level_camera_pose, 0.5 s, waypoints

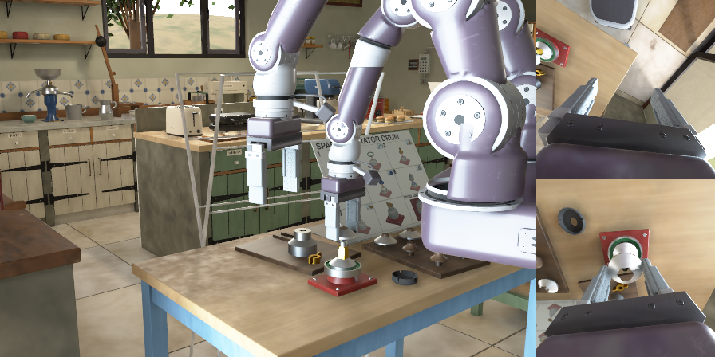R 159 353 1178, 0 100 0, -72 0 -69, 57. L 10 204 920, 0 100 0, -55 0 -84, 94. Base. Camera 1315, 0 20 98, 100 1 0
R540588545500600500428500431057 L503551480500600500445500416094 B500500500

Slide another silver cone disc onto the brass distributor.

R540601545500600500428500430047 L502551480500600500445500416094
